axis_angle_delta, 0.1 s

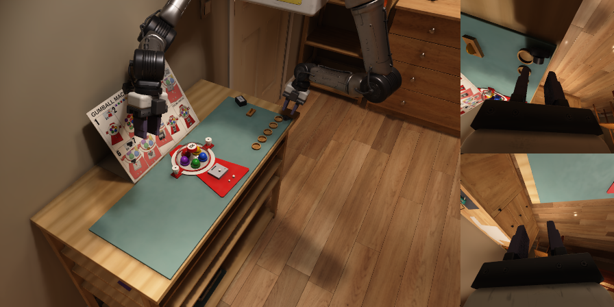R 665 -69 379, 39 10 -91, -92 11 -38, 35. L -14 80 75, 27 -18 -95, -2 98 -19, 30. Base. Camera 1185 494 999, -62 -37 -69, -51 86 0

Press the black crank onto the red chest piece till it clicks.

right position: 0.0 0.0 0.0
left position: 0.1 0.0 0.0; rotation: 0.33 0.86 -0.38 0.1
base: 0.0 0.0 0.0
